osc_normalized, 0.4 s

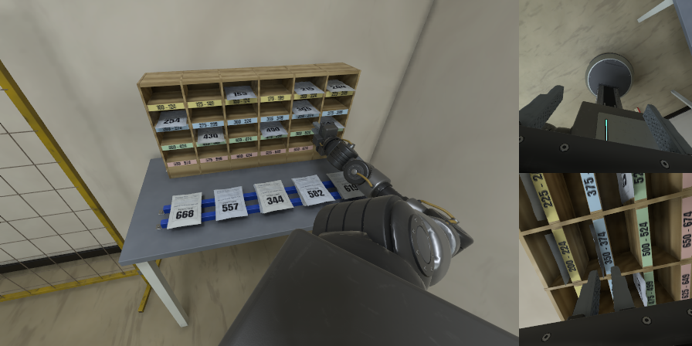R 337 -837 1011, 72 -70 0, 0 0 -100, 17. L 299 119 1289, 0 0 -100, 0 -100 0, 110. Base. Head -57 39. Camera 97 -71 1401, 43 -65 -63, -83 -55 0

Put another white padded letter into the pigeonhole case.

[-0.332, 0.410, -0.247, 0.000, 0.000, 0.000, 0.70, 0.000, 0.000, 0.000, 0.000, 0.000, 0.000, -1.00, 0.000, 0.000, 0.000, 0.000, 0.000]
